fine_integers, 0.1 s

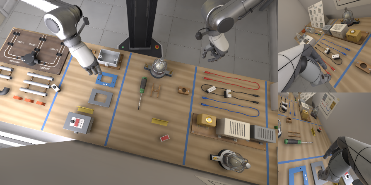R 568 -236 1058, 2 4 -100, 83 55 4, 23, tips 14 23 134, 16 78 135, 7 47 80, -11 43 71. L 514 303 1051, -2 -6 -100, -58 -82 6, 7, tips 16 -34 134, 16 -67 136, 6 -47 80, -11 -44 71. Base. Camera 865 -52 1675, -27 2 -96, 2 100 2
56813,-23643,105777,14852,27667,738,2270,1415,2344,13371,1625,7799,13518,692,4668,7958,-1059,4337,7135,51398,30287,105127,29353,-9302,-70,687,1580,-3384,13416,1649,-6677,13582,632,-4705,8015,-1080,-4359,7105,0,0,0

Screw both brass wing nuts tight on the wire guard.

53159,-28444,107471,12926,28669,260,2248,1394,2332,13370,1611,7770,13512,686,4694,7917,-1058,4342,7104,51359,32482,106673,27637,-14365,43,664,1569,-3372,13417,1664,-6605,13559,617,-4717,8019,-1079,-4330,7100,-3,2,1
